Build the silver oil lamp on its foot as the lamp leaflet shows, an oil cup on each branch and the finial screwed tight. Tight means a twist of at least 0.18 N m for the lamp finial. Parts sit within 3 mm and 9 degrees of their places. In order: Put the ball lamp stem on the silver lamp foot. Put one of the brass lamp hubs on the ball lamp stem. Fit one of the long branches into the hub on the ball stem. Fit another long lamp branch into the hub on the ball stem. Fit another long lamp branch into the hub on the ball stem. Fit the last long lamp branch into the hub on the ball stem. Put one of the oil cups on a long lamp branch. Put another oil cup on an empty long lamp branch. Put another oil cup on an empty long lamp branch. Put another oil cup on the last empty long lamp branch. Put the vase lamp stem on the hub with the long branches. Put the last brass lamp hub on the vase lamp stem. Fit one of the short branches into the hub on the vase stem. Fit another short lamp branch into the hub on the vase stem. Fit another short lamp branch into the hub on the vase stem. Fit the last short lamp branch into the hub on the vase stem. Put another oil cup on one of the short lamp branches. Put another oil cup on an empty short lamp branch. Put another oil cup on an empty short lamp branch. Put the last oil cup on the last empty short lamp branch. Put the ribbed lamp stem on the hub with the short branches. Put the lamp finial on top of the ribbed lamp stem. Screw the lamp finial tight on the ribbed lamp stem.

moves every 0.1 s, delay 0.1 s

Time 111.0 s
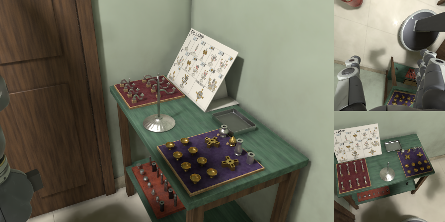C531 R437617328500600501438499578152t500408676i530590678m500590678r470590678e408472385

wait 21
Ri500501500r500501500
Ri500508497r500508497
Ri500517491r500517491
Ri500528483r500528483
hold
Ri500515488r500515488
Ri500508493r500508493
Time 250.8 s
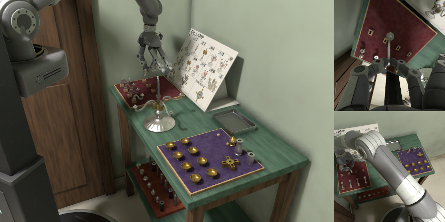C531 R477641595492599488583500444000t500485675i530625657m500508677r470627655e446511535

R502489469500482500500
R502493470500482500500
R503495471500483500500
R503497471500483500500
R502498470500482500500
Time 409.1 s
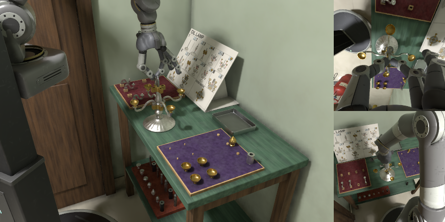C531 R487622528509600498586493550000t500488675i530594676m500511678r470595676e443473487

hold
R499500500
R499501500t500510496
R499502500
R499502500
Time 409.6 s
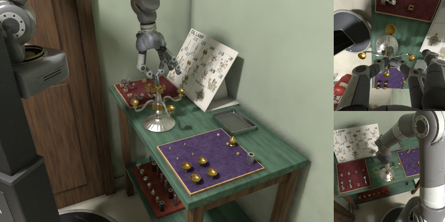C531 R487622528509600498586493550000t500487675i530594676m500511678r470595676e443473487

R499502500
R499502500
R500502501
R500502500
hold
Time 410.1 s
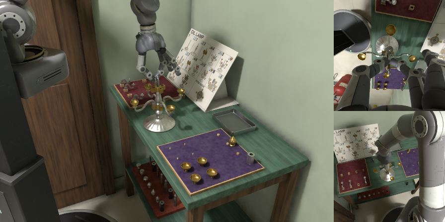C531 R487623528509600498586493550000t500487675i530594676m500511678r470595676e444473488

R499501499
R499502500
R500502500
R500502500
R500502500
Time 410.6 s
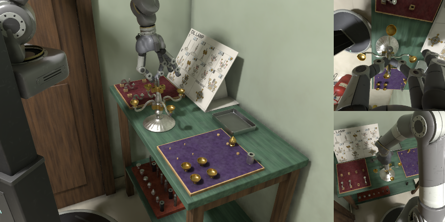C531 R487624528510600498586493550000t500487675i530594676m500511677r470595676e444474488

R500500500
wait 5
Rt500509496m500483492
Rt500504498m500492497
Rt500499500m500501500
Rt500498500m500502500
Rt500497500m500503500
